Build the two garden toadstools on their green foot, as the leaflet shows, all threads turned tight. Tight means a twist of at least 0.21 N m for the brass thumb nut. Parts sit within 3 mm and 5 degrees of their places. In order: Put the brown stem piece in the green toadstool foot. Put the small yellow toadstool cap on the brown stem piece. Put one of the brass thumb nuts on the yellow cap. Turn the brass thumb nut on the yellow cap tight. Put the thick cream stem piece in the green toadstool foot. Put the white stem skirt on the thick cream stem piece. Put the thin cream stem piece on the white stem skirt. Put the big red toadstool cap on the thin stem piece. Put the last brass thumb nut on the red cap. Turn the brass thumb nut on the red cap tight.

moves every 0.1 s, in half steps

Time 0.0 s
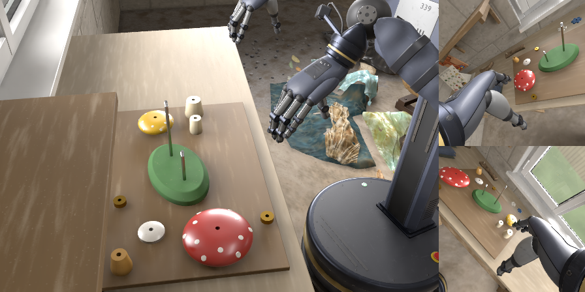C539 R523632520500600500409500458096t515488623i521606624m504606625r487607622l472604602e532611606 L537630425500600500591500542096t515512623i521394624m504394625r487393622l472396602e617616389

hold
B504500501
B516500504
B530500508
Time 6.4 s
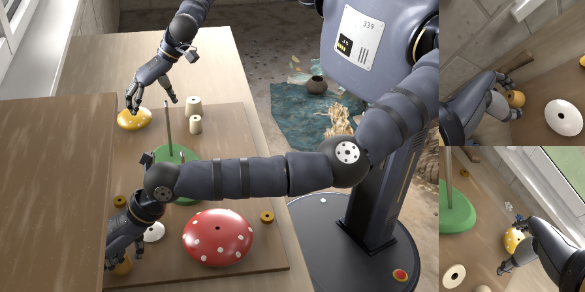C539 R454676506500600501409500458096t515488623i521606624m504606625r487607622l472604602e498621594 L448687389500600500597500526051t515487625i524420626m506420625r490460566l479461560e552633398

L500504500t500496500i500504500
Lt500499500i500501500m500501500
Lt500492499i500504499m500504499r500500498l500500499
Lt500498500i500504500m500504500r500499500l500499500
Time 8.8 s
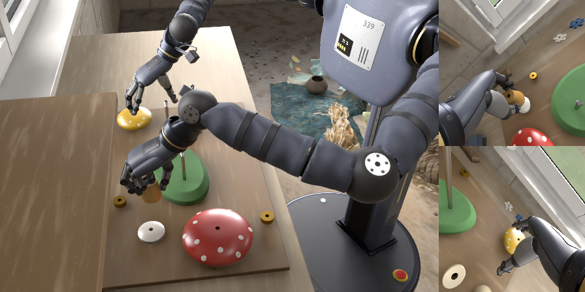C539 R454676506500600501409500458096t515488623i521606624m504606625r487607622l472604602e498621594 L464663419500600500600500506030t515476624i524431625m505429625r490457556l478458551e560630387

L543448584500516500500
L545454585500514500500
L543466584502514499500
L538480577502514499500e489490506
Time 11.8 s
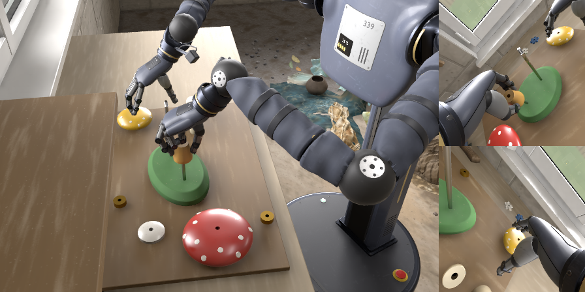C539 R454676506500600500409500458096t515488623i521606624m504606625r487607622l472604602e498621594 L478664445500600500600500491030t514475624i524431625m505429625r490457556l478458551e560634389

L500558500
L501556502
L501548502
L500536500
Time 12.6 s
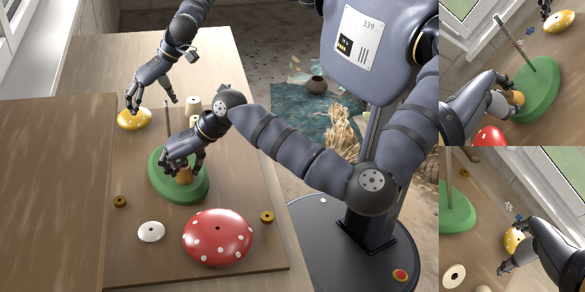C539 R454676506500600500409500458096t515488623i521606624m504606625r487607622l472604602e498621594 L478680445499600500600501491033t515477624i523430625m505428625r490457556l478458551e563642390

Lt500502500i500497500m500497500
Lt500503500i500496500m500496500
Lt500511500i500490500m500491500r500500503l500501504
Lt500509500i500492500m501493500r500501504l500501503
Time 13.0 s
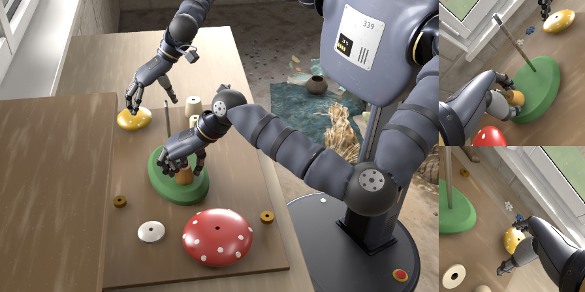C539 R454676506500600501409500458096t515488623i521606624m504606625r487607622l472604602e498621594 L478680445500600500600500491044t514483624i523424625m505422626r490458557l478459552e563642390

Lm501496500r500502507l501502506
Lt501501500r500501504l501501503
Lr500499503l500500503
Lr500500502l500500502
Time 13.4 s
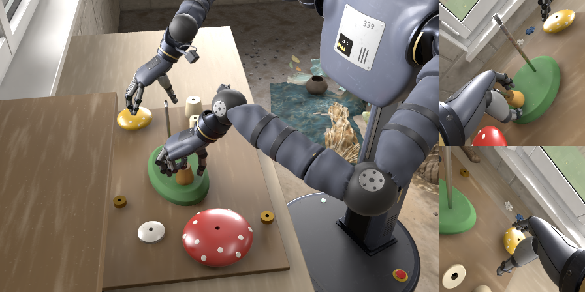C539 R454676506500600501409500458096t515488623i521606624m504606625r487607622l472604602e498621594 L478680445500600500600500491054t515488624i523419625m506419626r490458563l478460557e563642390

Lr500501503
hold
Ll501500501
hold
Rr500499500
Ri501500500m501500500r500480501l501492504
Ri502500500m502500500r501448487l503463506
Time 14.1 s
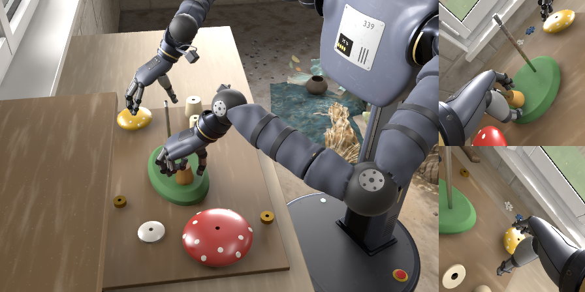C539 R454676506500600501409500458096t515488623i522605624m505606625r488592623l473598605e498621594 L478680445500600500600500491054t515488624i523419625m506419626r490460566l479461559e563642390

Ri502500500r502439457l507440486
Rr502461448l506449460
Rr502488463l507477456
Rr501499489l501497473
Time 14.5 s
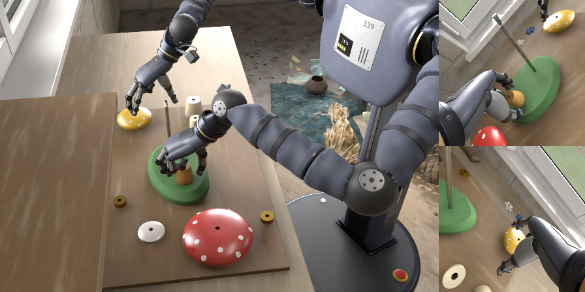C539 R454676506500600501409500458096t515488623i523606624m506606625r490540569l479539566e498621594 L478680445500600500600500491054t515488624i523419625m506419626r490460566l479461559e563642390

Rr500500498l500500490
R497500500t500504501i500495501m500496500r500500497l500500496 L500496500
R482496507m500495500 L500476500
R463494512t500504501 L500454500e489472493
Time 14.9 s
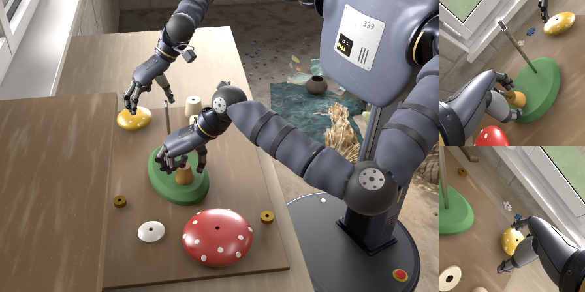C539 R451675507500600501409500458095t515491624i523601625m506602625r490540567l479539560e498621594 L477676445499600500600501491054t515488624i523419625m506419626r490460566l479461559e563641390

R446492519 L500434500
R439494520 L502422499
R449502517 L508422494
R466510513 L517430483
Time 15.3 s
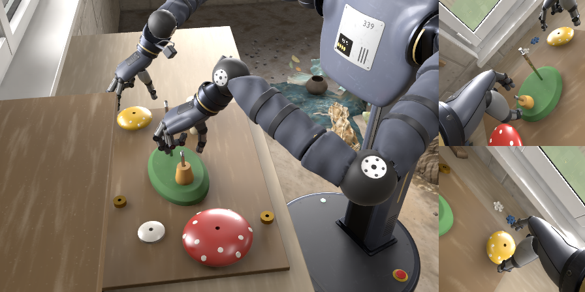C539 R440675511500600500409501458094t515493624i523600625m506602625r490540566l479539560e498621594 L479660444499600500600501491054t515488624i523419625m506419626r490460566l479461559e560633388

R484508506 L536438465500498497500
L553442448500496497500
L563452438500496500500
L566464432500496500500e566480445
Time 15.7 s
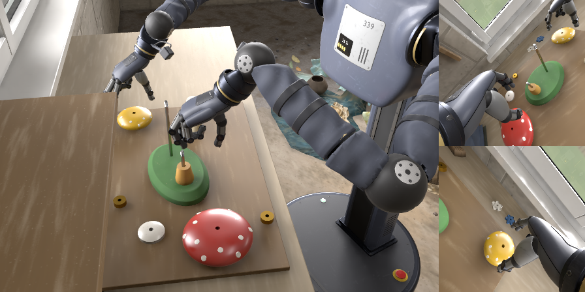C539 R438676511500600500409500458094t515493624i523600625m506602625r490540566l479539560e497621593 L490649432500600500600500493054t515488624i523419625m506419626r490460566l479461559e568628379

L569474430
L570480428500498500500
L572486430500496500500
L572490430
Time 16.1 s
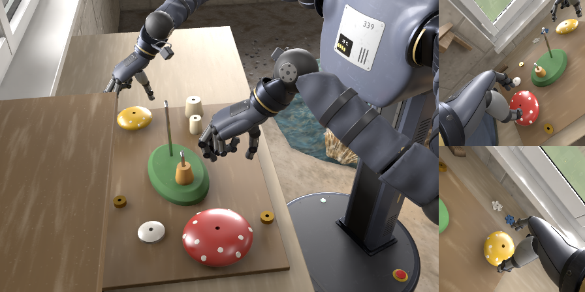C539 R438676511500600500409500458094t515493624i523600625m506602625r490540566l479539560e497621593 L506644417499600500600501496054t515488624i523419625m506419626r490460566l479461559e586625369

L572492430500498497500
L570496428500496497500
L567498431
L564500436500498500500
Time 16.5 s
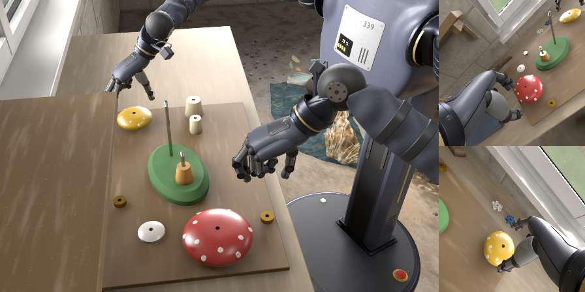C539 R438676511500600500409500458094t515493624i523600625m506602625r490540566l479539560e497621593 L520644403500600500600500498054t515488624i523419625m506419626r490460566l479461559e609623363

L550500451500498500500
L533500467
L516500484
hold
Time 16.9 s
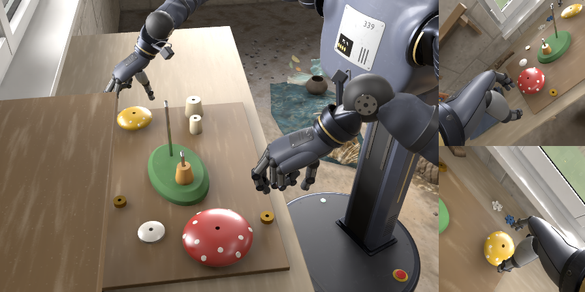C539 R438676511500600500409500458094t515493624i523600625m506602625r490540566l479539560e497621593 L528644396500600500600500499054t515488624i523419625m506419626r490460566l479461559e621620362

hold
hold
R500518500t500495499i501505499m500505500
R500538500
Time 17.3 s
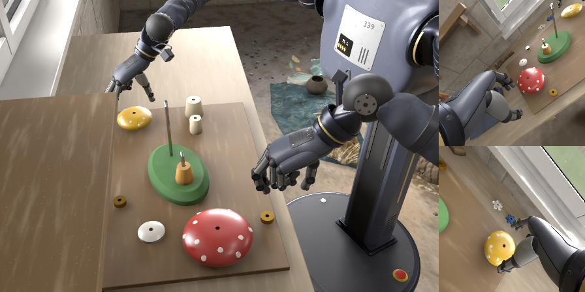C539 R438679511500600501409500458096t515490624i524604625m506604625r490540566l479539560e497622593 L528644396500600500600500499054t515488624i523419625m506419626r490460566l479461559e621620362

R500550500
R500550500i500501500
R500544500
R500534500
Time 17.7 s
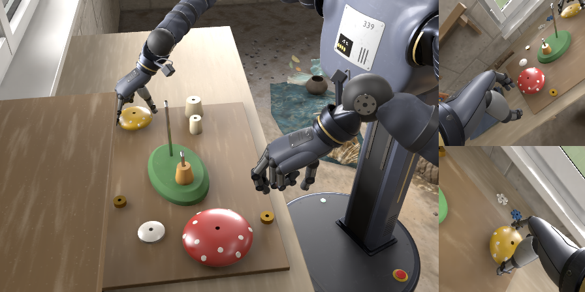C539 R438689511500600501409500458096t515488623i524606624m506606625r490540566l479539560e497625592 L528644396500600500600500499054t515488624i523419625m506419626r490460566l479461559e621620362

R500518500
hold
hold
Rt500509501i500496501m500496500
Rt500516501i500488501m500488500
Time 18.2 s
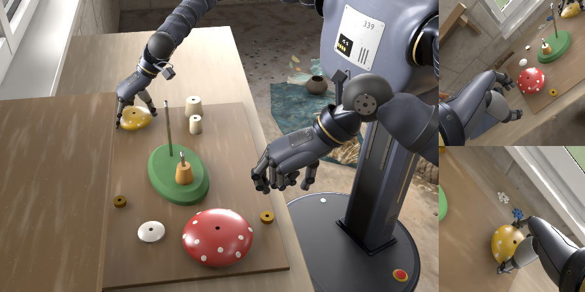C539 R438690511500600501409500458096t515490623i524604625m506605625r490540566l479539560e497626592 L528644396500600500600500499054t515488624i523419625m506419626r490460566l479461559e621620362

R500500500t500506501i500487501m500488500
Rt500502501i500499501m501500500
Rt500517502i499493502m500495500r500501498l500500499
Rt501534502i498487503m500490501r500500497l500500497 L502500499
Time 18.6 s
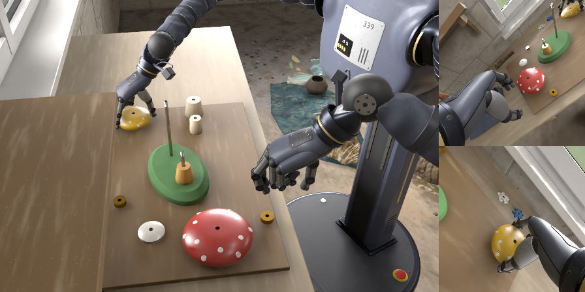C539 R438690511500600501409500458093t515494624i524602625m506600625r490540565l479539559e497626592 L528644396500600500600500499054t515488624i523419625m506419626r490460566l479461559e621620362

Rt502543499i498479503m500482500r500500497
Rr500500497l501500497
Rt502539499i498477503r500500497
Rm500481500r500500497l501501498
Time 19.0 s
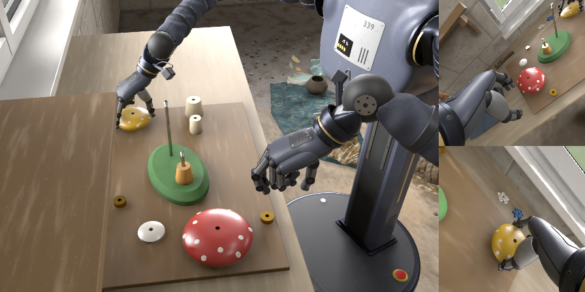C539 R438690511500600500409500458091t515496624i524603625m506601625r490540561l479539556e497626592 L528644395500600500600500499054t515488624i523419625m506419626r490460566l479461559e621620362

Rr500500497l500501498
R502498499
R499484496i498478503r500501497l500500498
R495470488498498501500
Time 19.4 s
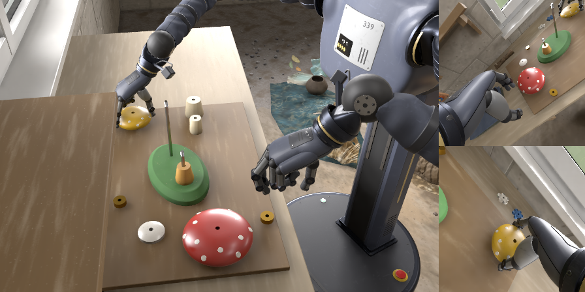C539 R438688511500600500409500458091t515495624i524602625m505600626r491541558l479540553e497626592 L527644396500600500600500499054t515488624i523419625m506419626r490460566l479461559e621620362

R486462467498494501500
R480462444500490500500r499501499l500501499
R474462422500488500500
R473458411500486500500
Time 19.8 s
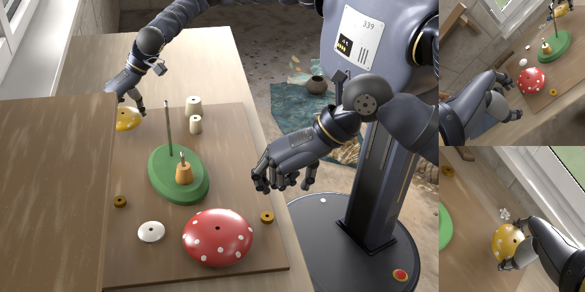C539 R434682500500600500412500453091t515495624i524602625m505600626r490541557l479541552e492627584 L528644396500600500600500499054t515488624i523419625m506419626r490460566l479461559e621620362

R478454404500484500500t501539499m501482500r500501499l500501499e459498422
R486452402498484501500e462494420
R498452403500486503500e469492425
R506452404501486502500
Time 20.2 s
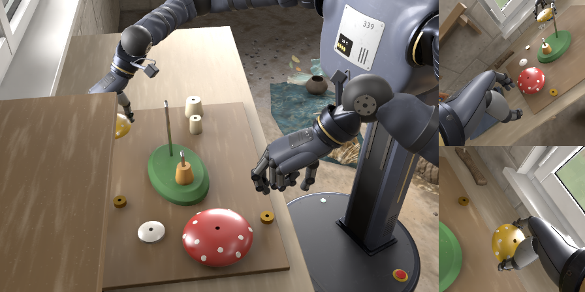C539 R431671476500600501419500442091t515495624i524602625m505600626r490542556l478542551e484627566 L528644395500600500600500499054t515488624i523419625m506419626r490460566l479461559e621620362

R518452407500486500500
R531452409498484501500
R546456415498484501500
R558458420498486501500
